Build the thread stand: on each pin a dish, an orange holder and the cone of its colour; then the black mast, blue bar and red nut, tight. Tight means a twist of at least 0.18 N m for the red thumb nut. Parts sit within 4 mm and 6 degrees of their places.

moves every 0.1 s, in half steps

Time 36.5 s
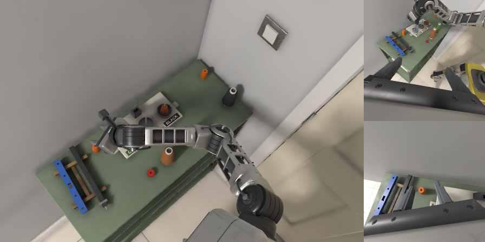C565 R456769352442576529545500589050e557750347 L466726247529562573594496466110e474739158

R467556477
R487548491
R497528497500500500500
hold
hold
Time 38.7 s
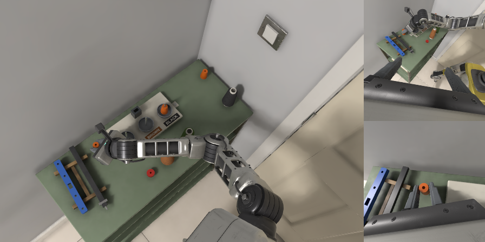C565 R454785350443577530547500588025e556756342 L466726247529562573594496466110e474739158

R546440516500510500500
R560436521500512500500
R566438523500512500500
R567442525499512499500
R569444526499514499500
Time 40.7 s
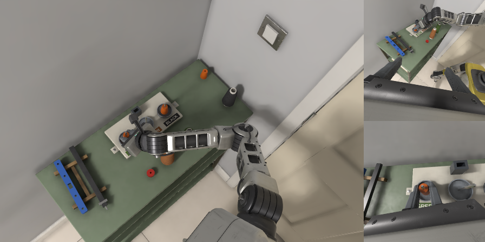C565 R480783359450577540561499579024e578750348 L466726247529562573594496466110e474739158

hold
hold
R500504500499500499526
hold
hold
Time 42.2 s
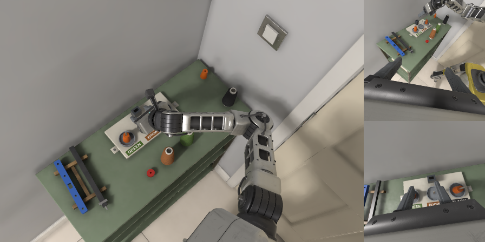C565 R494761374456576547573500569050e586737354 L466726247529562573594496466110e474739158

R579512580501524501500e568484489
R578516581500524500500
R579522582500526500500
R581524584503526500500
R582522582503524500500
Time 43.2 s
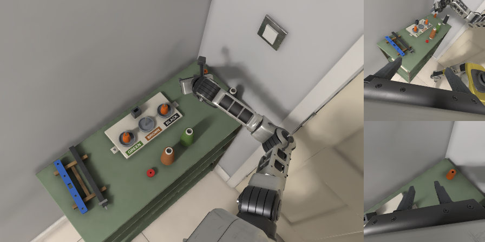C565 R537772417480575563595500530050e606745343 L466726247529562573594496466110e474739158

R580522578500524500500
R577520575500524500500
R561516563503520500500
R545512545503514500500
R525506523501508499500
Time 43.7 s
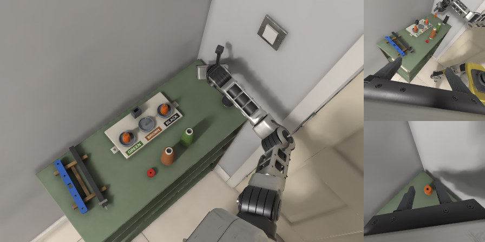C565 R554777434491575566599500513050e605745343 L466726247529562573594496466110e474739158

hold
hold
hold
R499526501
R499550501
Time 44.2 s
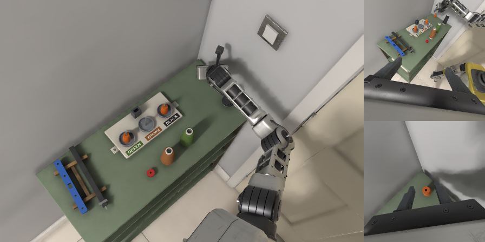C565 R554780434492575566599500513050e605745343 L466726247529562573594496466110e474739158

R500554500
R500542500
R500524500
R500508500
hold
hold
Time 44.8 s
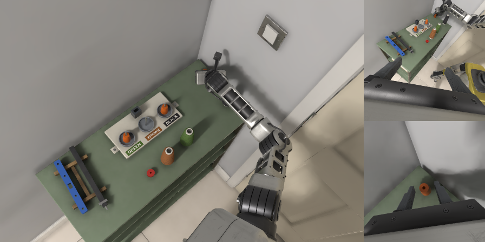C565 R554788434492575566599500513050e604748342 L466726247529562573594496466110e474739158

R500500500500500500465
hold
hold
hold
R497498497
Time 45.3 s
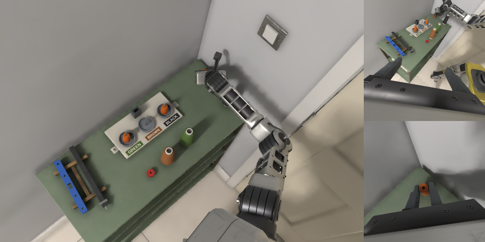C565 R554788434492575566599500513023e604748342 L466726247529562573594496466110e474739158

R487482488500496500500
R474462473500492500500
R455452452500486500500e516490498
R440452438500482500500e514490500
R431454430500480500500
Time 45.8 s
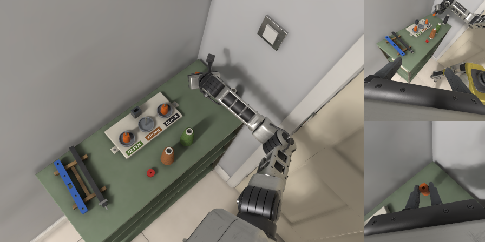C565 R543777423484574565597500524023e606746342 L466726247529562573594496466110e474739158

R428456427499478501500
R428460424499478501500
R428460424500478500500
R427462426500478500500
R427462426500478500500
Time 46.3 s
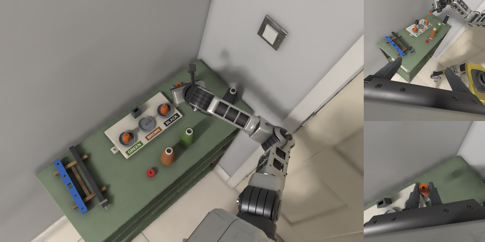C565 R523766403471574561590500543023e605744344 L466726247529562573594496466110e474739158

R430462426499480501500
R430460426499480501500
R428460424500478500500e469452536
R428466424500478500500e464444538
R431488427499478501500
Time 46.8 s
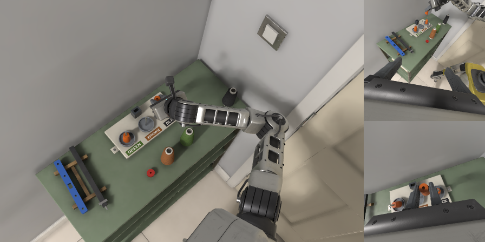C565 R504757382460574554581500559023e597734353 L466726247529562573594496466110e474739158

R437512436499480501500
R460536457500488500500
R481544482500494500500
R494534495
R499512499
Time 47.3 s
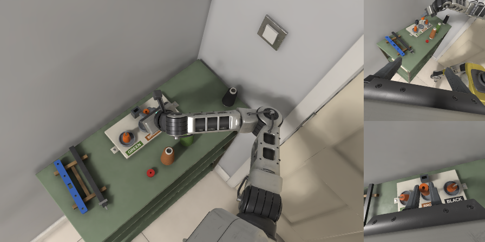C565 R497764375456574550575500566023e592732355 L466726247529562573594496466110e474739158

hold
hold
R499502501
R500504503501500499500
R501510501
R500518500
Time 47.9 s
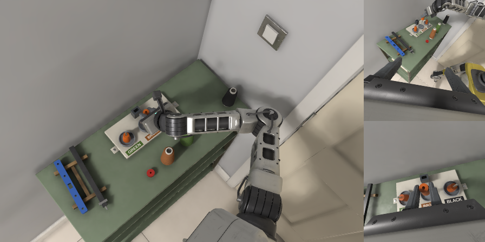C565 R497765375457574551575499566023e592732355 L466726247529562573594496466110e474739158

R500532500
R500540500
R500554500
R500562500
R500554500
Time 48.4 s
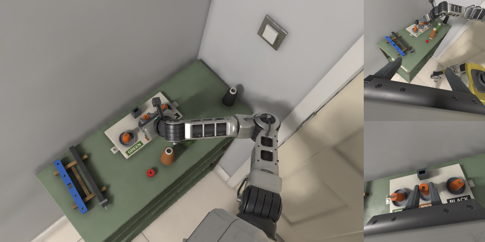C565 R497778375457574551575499566023e592738352 L466726247529562573594496466110e474739158

R500536500
R500518500
hold
hold
hold
R500500500500500500527
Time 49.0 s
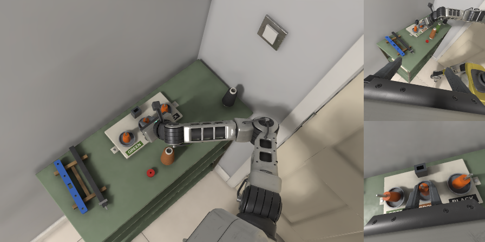C565 R497783375457574551575499566023e592741351 L466726247529562573594496466110e474739158

hold
hold
hold
R505486494
R515464484
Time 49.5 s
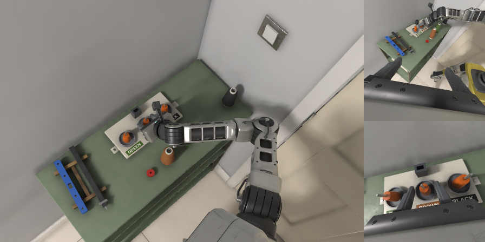C565 R497782374457574551575499566050e593740351 L466726247529562573594496466110e474739158

R532446481500502500500
R548438484501502501500
R562440492501502501500
R578450510503506503500
R594464531504508504500
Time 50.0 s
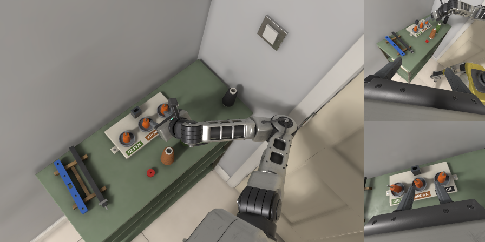C565 R511767372457573553577500564050e606736348 L466726247529562573594496466110e474739158

R603480545506510503500
R604490550507510504500
R601496553507510504500
R601498553507510504500e557512422
R599498555504510504500e540522425
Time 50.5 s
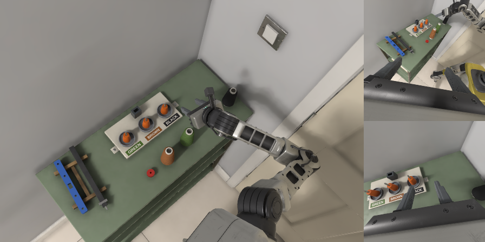C565 R538763385458568560582500557050e625745325 L466726247529562573594496466110e474739158

R599498555504510504500e525528430
R598498553507510504500e509536435
R598500553507510504500e507526446
R596500552506510505500e510510460
R591500549506508503500e512500473
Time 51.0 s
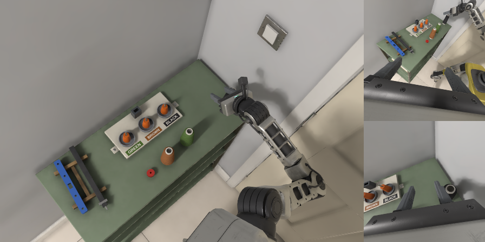C565 R565763399461563567587501550050e629752310 L466726247529562573594496466110e474739158

R575498540504506501500e499510483
R552498529504506501500e488520489
R525500515e490514496
hold
hold
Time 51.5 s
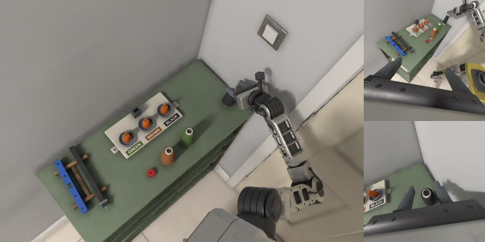C565 R577763405463561570589500546050e628754307 L466726247529562573594496466110e474739158

R499518499500500500516
R500538500
R500554500
R497558500
R500550500
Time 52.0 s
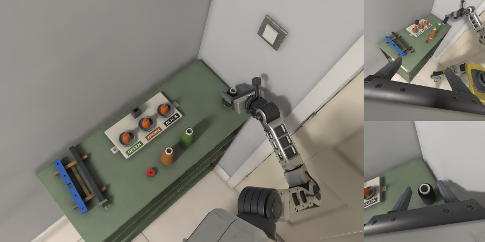C565 R576773405463561570589500546066e626758304 L466726247529562573594496466110e474739158

R500534500
R500518500
hold
hold
hold
R501500499500500500466
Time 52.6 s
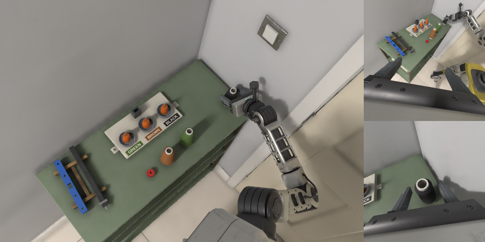C565 R576778405463561570589500546066e625759303 L466726247529562573594496466110e474739158

hold
hold
hold
R490488499500498500500
R473470494500494500500
